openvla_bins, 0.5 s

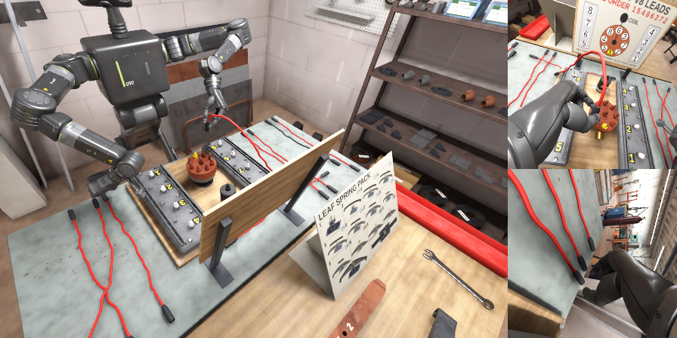R -567 85 917, -47 22 86, -74 44 -52, 17, tips 15 25 124, 15 70 126, 6 44 75, -10 40 67, -21 39 60. L -174 -174 920, -48 88 3, -87 -48 14, 2, tips 15 -35 124, 16 -60 126, 7 -45 63, -10 -43 56, -22 -41 51. Base. Camera 764, 5 -73 -68

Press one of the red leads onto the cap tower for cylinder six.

128 128 128 128 128 128 46 128 128 128 128 128 128 128 128 128 128 128 128 128 128 128 124 177 116 95 144 98 0 128 128 128 128 128 128 128 128 128 128 128 128 128 128 128 128 128 128
